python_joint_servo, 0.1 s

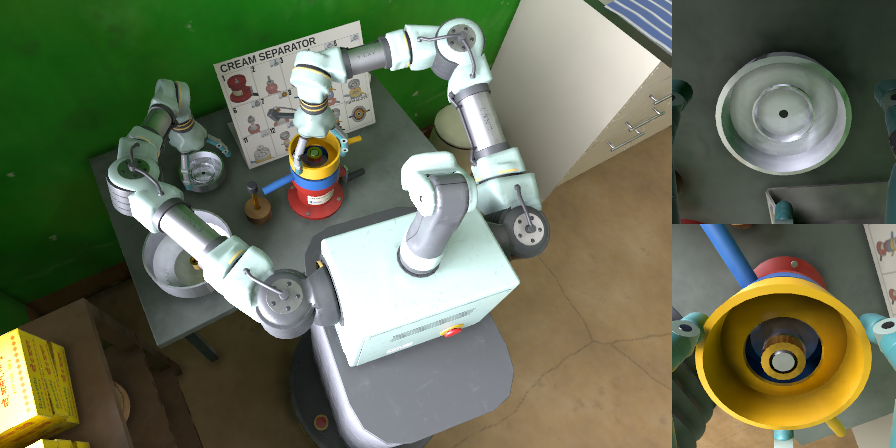R joints 113 7 -101 94 -97 96 -75, 444 42 208, -1 0 -100, 63 -78 -1, 119, tips 0 -68 147, 58 34 147, -57 33 147. L joints 94 38 -108 65 -108 93 30, 611 328 69, 0 -1 -100, 85 53 0, 142, tips 0 82 147, 71 -41 146, -71 -41 147. Torso joints 282. Base. Camera -196 236 1055, 45 -18 -88, -33 -94 3
right.servo_j([1.965, 0.119, -1.771, 1.646, -1.689, 1.680, -1.302])
right.gripper.move(0.119)
right.move_thumb(0.000, -0.068, 0.147)
right.move_index(0.058, 0.034, 0.147)
right.move_middle(-0.057, 0.033, 0.147)
left.servo_j([1.648, 0.661, -1.877, 1.131, -1.885, 1.618, 0.522])
left.gripper.move(0.142)
left.move_thumb(0.000, 0.082, 0.147)
left.move_index(0.071, -0.041, 0.146)
left.move_middle(-0.071, -0.041, 0.147)
torso.move(0.282)
base.move(0.000, 0.000, 0.000)

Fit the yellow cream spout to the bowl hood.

right.servo_j([1.949, 0.124, -1.776, 1.661, -1.703, 1.659, -1.282])
right.gripper.move(0.104)
right.move_thumb(0.000, -0.044, 0.148)
right.move_index(0.027, 0.015, 0.146)
right.move_middle(-0.026, 0.013, 0.145)
left.servo_j([1.648, 0.662, -1.876, 1.132, -1.885, 1.618, 0.522])
left.move_thumb(0.000, 0.081, 0.147)
left.move_index(0.070, -0.041, 0.147)
left.move_middle(-0.070, -0.041, 0.147)
